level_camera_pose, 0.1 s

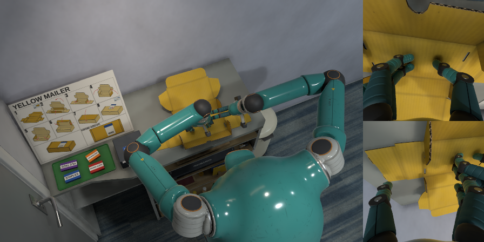R 150 1408 803, -32 88 36, -92 -19 -35, 126, tips 0 -75 146, 12 78 144, -12 74 147. L 21 1462 756, -5 98 17, -92 2 -39, 36, tips 0 27 144, 12 -27 144, -12 -27 146. Base. Camera 2332, -3 88 47, 100 4 0
R537852451468588536408481465126t500500500i500500500m500500500 L505866439495598517408502461036t500500500i500500500m500500500 B500500500

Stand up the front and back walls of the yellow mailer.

R538851452465589529407473474126i500514493 L505869439493598516408500461044t500504501i500497502m500496500
